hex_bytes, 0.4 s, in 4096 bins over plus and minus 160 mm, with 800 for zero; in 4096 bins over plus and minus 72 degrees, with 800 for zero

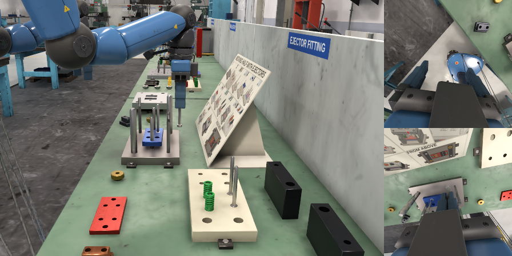R -28 237 955, 0 100 0, 3 0 -100, 7. L -391 216 1272, 0 100 0, 60 0 -80, 94. Base. Camera 398, 1 31 95, 100 -2 0

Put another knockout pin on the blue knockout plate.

5316999667F98087F2FFF800800800800800800000800800800
